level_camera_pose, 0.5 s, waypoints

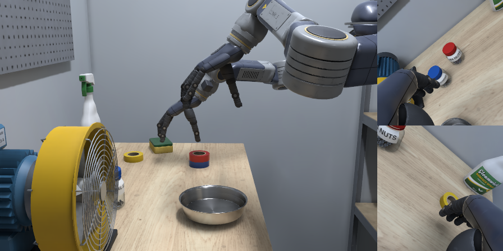R -30 312 1158, 0 100 -1, -100 0 7, 92, tips 15 -7 124, 21 100 126, 3 100 126, -13 100 122, -28 100 105. L 53 158 895, 0 100 0, 100 0 -6, 96, tips 15 12 123, 21 -106 124, 4 -106 125, -13 -107 122, -28 -104 102. Camera 396, 0 23 97, 100 1 0
R492578539500600499400500507092t500500500i500500500m500500500r500500500l500500500 L513539474500600500600500494096t500500500i500500500m500500500r500500500l500500500

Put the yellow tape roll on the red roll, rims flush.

R460583549500600500401500511092t500501500r500501500
